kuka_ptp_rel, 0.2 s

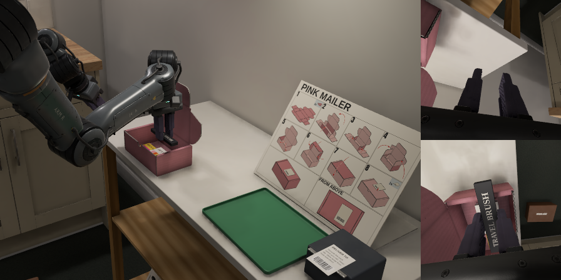R joints 28 -9 6 79 -34 -110 -36, 569 -176 116, 0 -1 -100, -92 38 0, 21. L joints 63 29 -84 91 -52 -53 130, 601 100 118, 61 1 -79, -1 100 0, 28. Torso joints 585. Base. Camera -414 -912 726, 77 45 -46, 52 -85 3

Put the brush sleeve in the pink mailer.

R: PTP_REL {A1 3.25, A2 0.13, A3 -4.51, A4 -7.67, A5 1.94, A6 4.11, A7 3.18}
R: GRIP(18.2)
